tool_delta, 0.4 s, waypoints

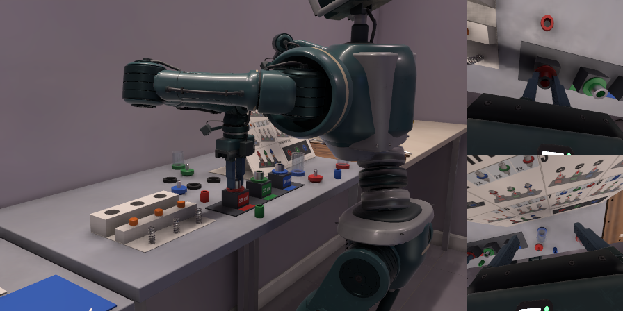R 161 189 1586, 0 100 0, 60 0 80, 110. L 6 340 1179, 0 100 0, 60 0 80, 26. Base. Camera 406, 0 22 98, 100 0 0

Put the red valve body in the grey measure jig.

R500499500500500499500 L500500500500500500513 B500500500
